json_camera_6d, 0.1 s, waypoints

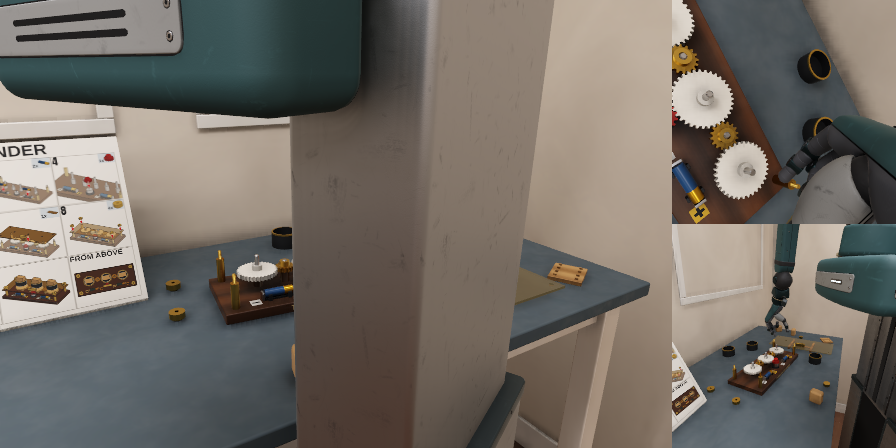R 58 -29 889, 45 89 6, -49 18 85, 32, tips 15 14 124, 15 79 126, 6 43 74. Base. Camera 385, 1 -95 -31
{"arm": {"position": [0.058, -0.029, 0.889], "rotation": [-0.749, 0.410, -0.521, -0.491, 0.185, 0.851], "gripper": 0.032, "thumb": [0.015, 0.014, 0.124], "index": [0.015, 0.079, 0.126], "middle": [0.006, 0.043, 0.074]}, "base": [0.000, 0.000, 0.000]}

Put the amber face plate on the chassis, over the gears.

{"arm": {"position": [0.075, -0.036, 0.890], "rotation": [-0.599, 0.405, -0.691, -0.615, 0.320, 0.721], "gripper": 0.032, "thumb": [0.015, 0.014, 0.124], "index": [0.015, 0.080, 0.126], "middle": [0.007, 0.044, 0.073]}, "base": [0.000, 0.000, 0.000]}
